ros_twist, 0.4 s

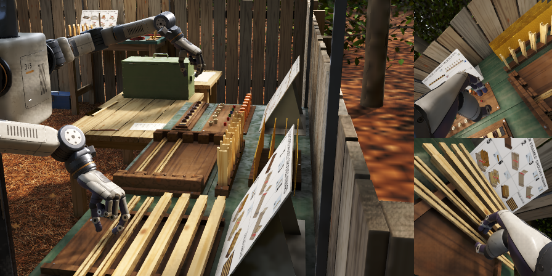R 474 -398 34, -1 -26 -97, 100 -5 0, 27, tips 15 26 124, 24 68 125, 7 68 125, -10 41 66, -22 39 60. L 528 492 243, 0 0 -100, -100 3 0, 29, tips 15 -25 124, 24 -69 125, 6 -69 125, -10 -40 66, -21 -39 60. Base. Camera 858 -1440 603, -13 94 -30, 99 14 0

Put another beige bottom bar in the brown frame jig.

right_twist: {linear: {x: -0.021, y: -0.003, z: -0.027}, angular: {x: 0.47, y: -0.15, z: 0.03}}
right_gripper: {position: 0.027}
right_thumb: {thumb_x: 0.000, thumb_y: 0.000, thumb_z: 0.000}
right_index: {index_x: 0.000, index_y: 0.000, index_z: 0.000}
right_middle: {middle_x: 0.000, middle_y: 0.000, middle_z: 0.000}
right_ring: {ring_x: 0.000, ring_y: 0.000, ring_z: 0.000}
right_little: {little_x: 0.000, little_y: 0.000, little_z: 0.000}
left_twist: {linear: {x: 0.000, y: 0.000, z: 0.000}, angular: {x: 0.00, y: 0.00, z: 0.00}}
left_gripper: {position: 0.029}
left_thumb: {thumb_x: 0.000, thumb_y: 0.000, thumb_z: 0.000}
left_index: {index_x: 0.000, index_y: 0.000, index_z: 0.000}
left_middle: {middle_x: 0.000, middle_y: 0.000, middle_z: 0.000}
left_ring: {ring_x: 0.000, ring_y: 0.000, ring_z: 0.000}
left_little: {little_x: 0.000, little_y: 0.000, little_z: 0.000}
cmd_vel: {linear: {x: 0.000, y: 0.000}, angular: {z: 0.000}}
